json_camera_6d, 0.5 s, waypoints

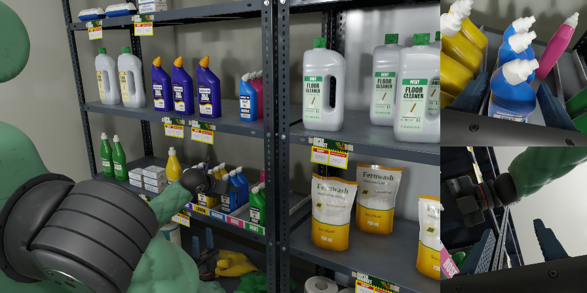R -60 304 1228, -5 -95 -29, -63 26 -73, 55. L 32 154 1361, 58 19 79, 79 13 -60, 69. Base. Camera 642, -6 -96 -29
{"right": {"position": [-0.060, 0.304, 1.228], "rotation": [-0.772, -0.145, 0.619, -0.633, 0.259, -0.730], "gripper": 0.055}, "left": {"position": [0.032, 0.154, 1.361], "rotation": [0.220, -0.973, 0.069, 0.786, 0.135, -0.604], "gripper": 0.069}, "base": [0.000, 0.000, 0.000]}

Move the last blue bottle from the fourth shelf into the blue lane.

{"right": {"position": [-0.061, 0.304, 1.228], "rotation": [-0.772, -0.147, 0.619, -0.634, 0.258, -0.729], "gripper": 0.055}, "left": {"position": [-0.015, 0.064, 1.239], "rotation": [0.220, -0.973, 0.070, 0.786, 0.134, -0.604], "gripper": 0.069}, "base": [0.000, 0.000, 0.000]}
